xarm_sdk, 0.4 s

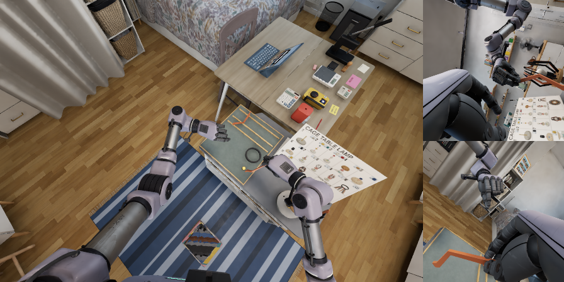R 394 -224 311, 32 15 -94, 65 68 33, 0, tips 15 40 124, 21 54 125, 5 54 125, -12 43 56, -28 40 51. L 512 -38 317, 18 -83 -53, 55 53 -65, 8, tips 15 -30 125, 22 -63 126, 5 -43 74, -11 -40 66, -27 -38 59. Base. Head 5 69. Camera 216 5 1006, 36 3 -93, 9 -100 0
right.set_servo_cartesian([393.8, -223.8, 310.8, 160.4, 6.8, 133.6])
right.set_gripper_position(0)
right.move_thumb(15.0, 40.0, 123.8)
right.move_index(21.1, 54.4, 125.1)
right.move_middle(5.0, 53.8, 125.0)
right.move_ring(-11.8, 42.9, 55.6)
right.move_little(-27.7, 40.1, 50.8)
left.set_servo_cartesian([512.1, -37.5, 316.7, -129.0, 33.4, 168.1])
left.set_gripper_position(73)
left.move_thumb(14.7, -30.1, 124.6)
left.move_index(21.9, -63.2, 126.1)
left.move_middle(5.0, -43.4, 74.1)
left.move_ring(-11.3, -40.3, 65.8)
left.move_little(-27.1, -37.9, 59.3)
base.move(0.0, 0.0, 0.0)
head.move(5.1, 68.7)

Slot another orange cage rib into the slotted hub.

right.set_servo_cartesian([317.0, -284.7, 304.1, 170.2, 16.8, 115.0])
right.move_thumb(18.5, 65.8, 111.7)
right.move_index(20.1, 40.9, 119.3)
right.move_middle(5.0, 41.8, 118.8)
right.move_ring(-11.7, 43.1, 55.3)
right.move_little(-27.6, 40.4, 50.9)
left.set_servo_cartesian([512.3, -37.5, 316.6, -129.0, 33.4, 168.1])
left.set_gripper_position(70)
left.move_thumb(14.8, -30.4, 124.7)
left.move_index(21.8, -63.1, 126.1)
left.move_middle(5.0, -43.2, 74.6)
left.move_ring(-11.6, -40.7, 65.6)
left.move_little(-27.4, -37.8, 59.4)
base.move(0.2, -0.2, 0.0)
